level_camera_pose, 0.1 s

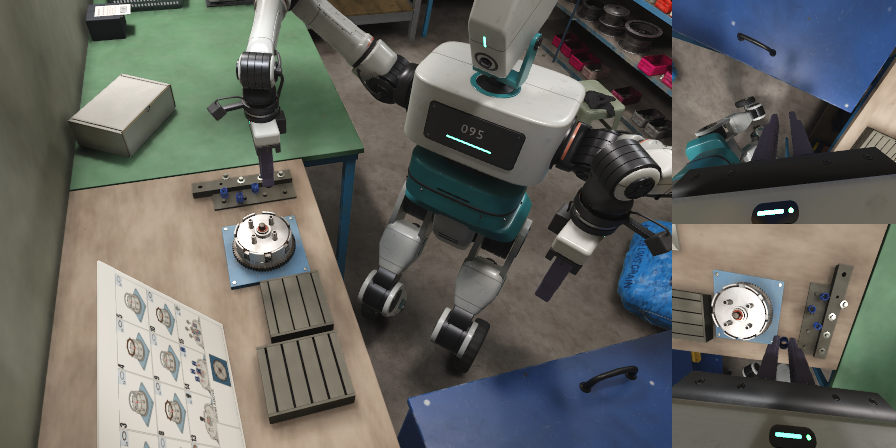R -117 723 780, 0 100 1, -27 -1 96, 17. L 382 649 456, 0 100 0, -67 0 -74, 20. Base. Camera 855, 3 74 67, 100 -5 0
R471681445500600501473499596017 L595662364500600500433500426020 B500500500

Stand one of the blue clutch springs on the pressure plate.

R469681432500600500473500596000
